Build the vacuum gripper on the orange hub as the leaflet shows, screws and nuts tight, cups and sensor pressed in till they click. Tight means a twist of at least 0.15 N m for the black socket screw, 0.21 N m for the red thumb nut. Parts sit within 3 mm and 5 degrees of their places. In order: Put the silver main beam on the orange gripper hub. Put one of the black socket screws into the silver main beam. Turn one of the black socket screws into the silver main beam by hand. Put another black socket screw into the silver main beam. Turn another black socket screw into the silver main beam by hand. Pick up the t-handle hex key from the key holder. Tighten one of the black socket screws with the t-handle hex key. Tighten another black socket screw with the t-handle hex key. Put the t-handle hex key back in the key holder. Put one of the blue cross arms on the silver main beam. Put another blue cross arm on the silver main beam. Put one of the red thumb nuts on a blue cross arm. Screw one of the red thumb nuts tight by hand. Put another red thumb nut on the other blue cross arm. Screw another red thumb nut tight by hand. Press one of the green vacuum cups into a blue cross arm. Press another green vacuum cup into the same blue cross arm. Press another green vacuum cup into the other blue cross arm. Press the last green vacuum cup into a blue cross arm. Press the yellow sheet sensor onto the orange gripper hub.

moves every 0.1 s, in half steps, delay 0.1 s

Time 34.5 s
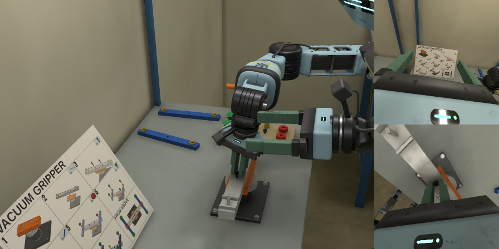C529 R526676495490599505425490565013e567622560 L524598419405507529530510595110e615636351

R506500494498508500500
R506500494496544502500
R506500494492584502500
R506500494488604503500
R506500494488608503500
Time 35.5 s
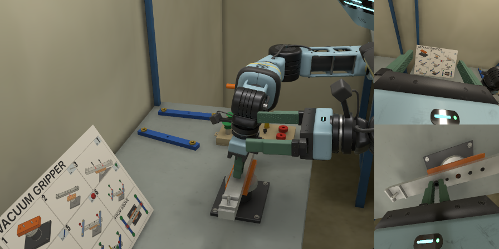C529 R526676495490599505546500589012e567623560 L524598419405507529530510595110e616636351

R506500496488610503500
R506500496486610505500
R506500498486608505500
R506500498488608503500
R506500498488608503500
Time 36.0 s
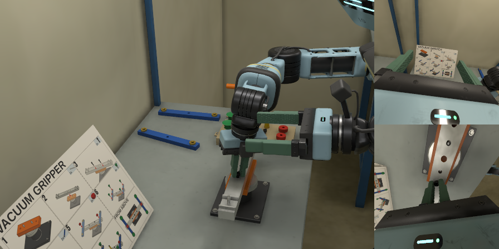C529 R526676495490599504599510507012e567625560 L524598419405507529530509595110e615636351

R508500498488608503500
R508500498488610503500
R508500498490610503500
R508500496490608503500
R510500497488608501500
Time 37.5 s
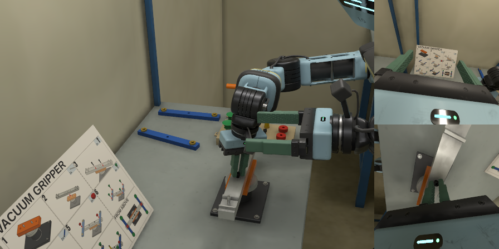C529 R526676495490599505402491484012e567632559 L524598419405507529530510595110e615636351

R506502494496524500500
hold
hold
R500500500500500500500
hold
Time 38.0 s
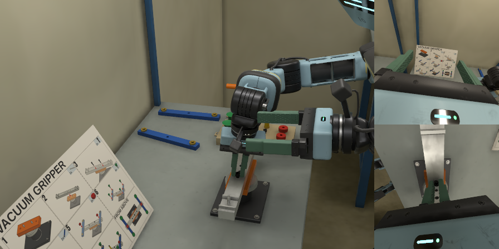C529 R526676495491599505401490513012e568634559 L524598419405507529530510595110e615636351

hold
hold
R502500498500500500510
hold
hold
hold
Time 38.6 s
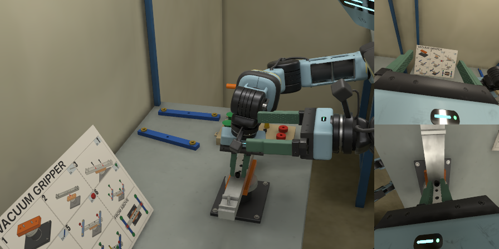C529 R526676495491599505401490513018e568634559 L524598419405507529530510595110e616636351

R500500500500498500500
R500500500502464498500
R504502498508420496500
R504502496510398497500
R502500498510394495500
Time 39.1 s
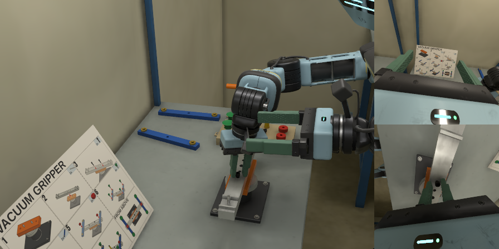C529 R526676495491599505404492474022e568633559 L524598419405507529530510595110e615636351

R500500500512392495500
R500500500512392497500
R500500500510392495500
R500502502512392495500
R500500500512394497500
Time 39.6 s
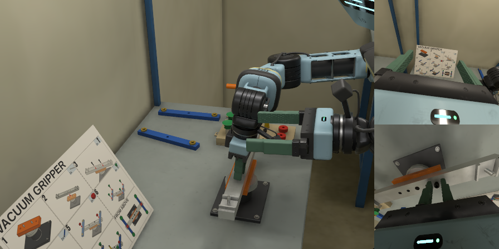C529 R527676495491600505471502404022e567629559 L524598419405507529530510595110e615636351

R500500500510394495500
R500500500510392495500
R500500500510392495500
R500500500512392495500
R500500500512392497500
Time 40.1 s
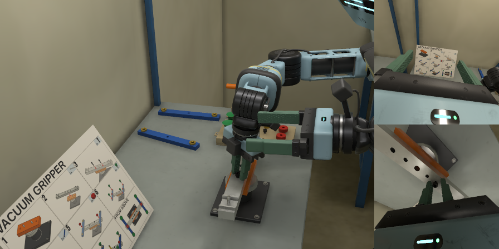C529 R527676495491599506566510425022e567627559 L524598419405507529530510595110e615636351

R500500500510392497500
R500500500510394495500
R500500500510394495500
R500500500512392495500
R500500500512392495500
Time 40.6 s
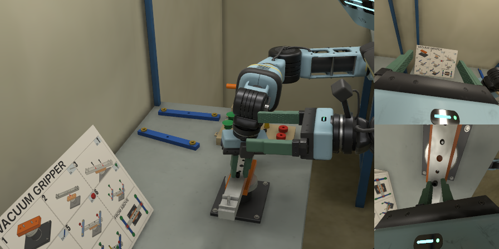C529 R527676495490599505598509517022e567625560 L524598419405507529530510595110e615636351

R500500500510392495500
R498500500510392495500
R498500500512394495500
R500500500512394495500
R502500500510392495500
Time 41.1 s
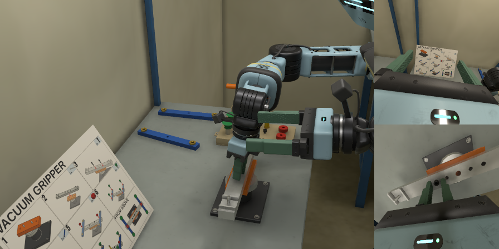C529 R526676495490599505538499593022e567623560 L524598419405507529530510595110e615636351

R500500500510392495500
R500500500510392497500
R500500500510392497500
R500500500512396495500
R500500500508430496500
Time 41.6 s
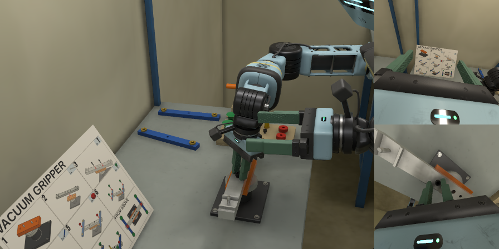C529 R527676495490599504449491586022e567622561 L524598419405507529530510595110e615636351

R500500500504472498500
hold
R500500500500500500478
hold
hold
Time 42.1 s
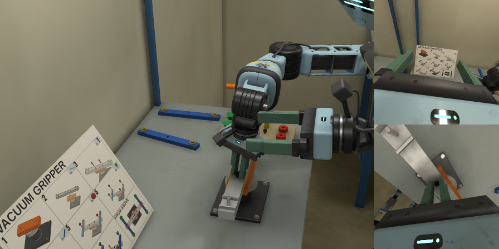C529 R526676495490599505425490565012e567622560 L524598419405507529530510595110e615636351

hold
R506500494498502500500
R506500494496536502500
R506500494492578504500
R506500494488602503500
R506500496488608505500
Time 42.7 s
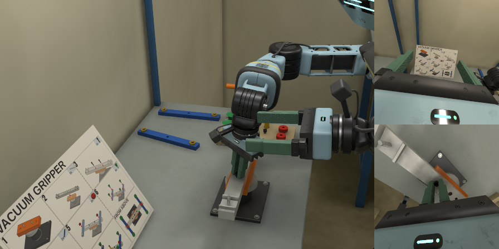C529 R526676495490599505446490584012e567622560 L524598419405507529530510595110e615636351

R504500496488608505500
R504500496488608503500
R504500496488608503500
R504500496486610505500
R504500496486610505500
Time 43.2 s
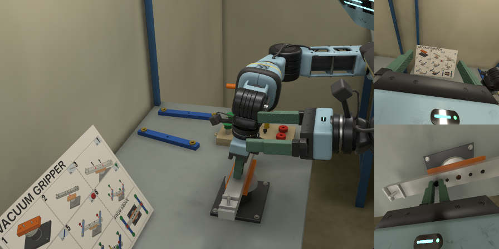C529 R526676495490599506543499590011e567623560 L524598419405507529530510595110e616636351

R504500498486608505500
R506500498488608505500
R506500498488608505500
R506500498486608503500
R506500498486610505500
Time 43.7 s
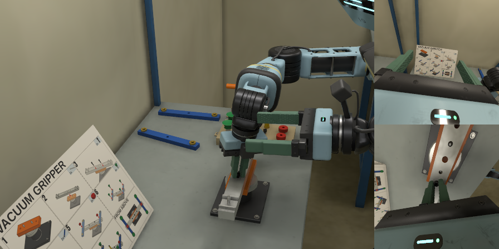C529 R526676495490599506597509521012e567625559 L524598418405507529530509595110e616636351

R506500498488610505500
R508500498490608505500
R508500498490608503500
R508500498488610503500
R508500498488610503500
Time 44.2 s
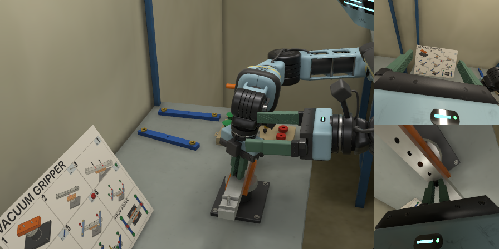C529 R525676495490599506561511422012e567627559 L524598419405507529530509595110e615636351

R508500496488608503500
R510500497488608503500
R510500497488608503500
R508500496488608501500
R508500494486608503500
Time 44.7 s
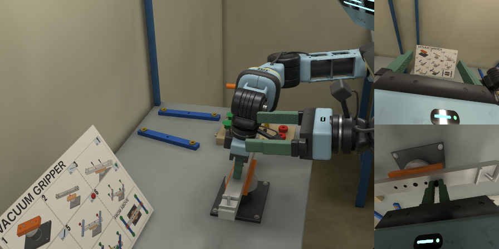C529 R525677495490599506465502406012e567629559 L524598419405507529530510595110e615636351

R508498494486608503500
R508498494486608503500
R508498494486608503500
R506498494486606505500
R506498494490572503500
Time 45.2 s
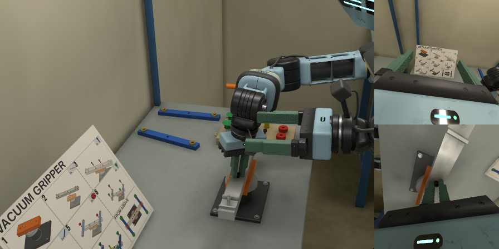C529 R526677495491599505402492480012e567632559 L524598419405507529530509595110e615636351

R506498494496530502500
hold
hold
R502500500500500500500
hold
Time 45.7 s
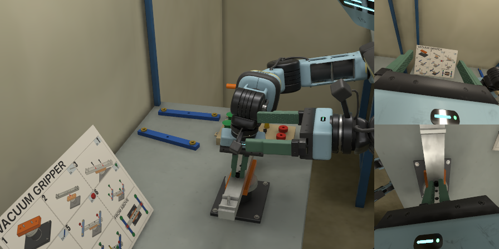C529 R526677495491599505401490513011e568633559 L524598419405507529530510595110e615636351

hold
hold
R500500500
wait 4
R500500500500500500511
hold
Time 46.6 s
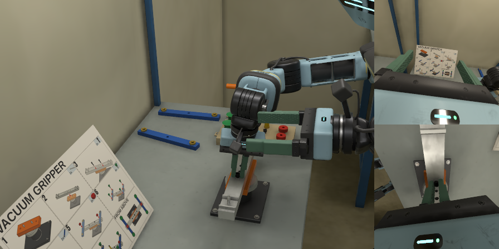C529 R526677495491599505401490513012e568633559 L524598419405507529530510595110e616636351

hold
hold
R502500498500480500500
R504498496504438496500
R504498496510406495500
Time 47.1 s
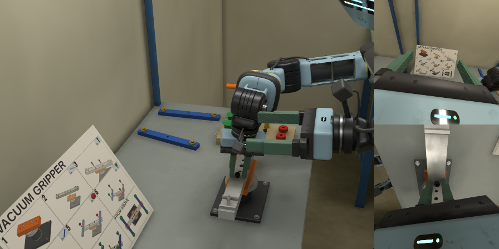C529 R526677495491599504400491501022e568633559 L524598419405507529530510595110e615636351

R504500498512394497500
R502502500510392497500
R500500500510392495500
R500498500512392495500
R500500500512392495500
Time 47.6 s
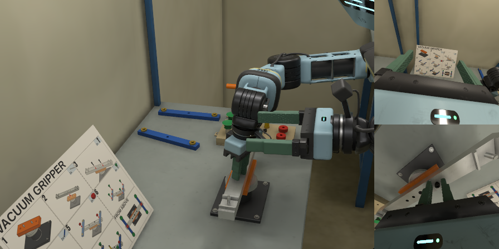C529 R527677495491600505445499416022e567630559 L524598419405507529530510595110e615636351

R500500500510394495500
R500500500510392495500
R500500500510392497500
R500500500510392497500
R500500502510394495500
